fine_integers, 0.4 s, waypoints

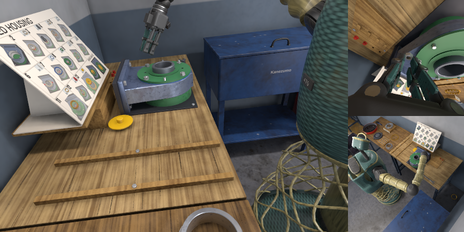R 716 -326 1019, 39 32 -86, -65 76 -1, 16. Base. Camera 481 559 1266, 14 -82 -55, -99 -11 -9
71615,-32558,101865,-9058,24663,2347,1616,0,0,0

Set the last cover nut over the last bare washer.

62225,-29888,101761,-9109,24721,2424,988,-3,0,2
